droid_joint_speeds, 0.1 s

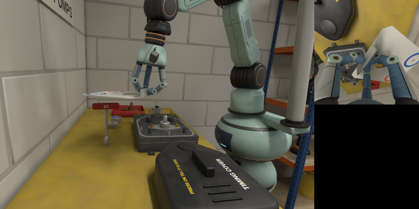R joints -26 20 93 -12 56 67, 483 199 1078, 13 -7 -99, 81 -56 15, 1, tips 0 -13 132, 5 4 133, -5 4 132. Torso joints 296. Base. Camera 547 748 1161, -18 -96 -21, -98 17 5

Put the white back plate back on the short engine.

[0.07, -0.42, 0.68, -0.12, 0.08, 1.98, 0.86, 0.000, 0.000, 0.000, 0.000, 0.000, 0.000, 0.000, 0.000, 0.000, 0.000, 0.000, 0.000, 0.00]
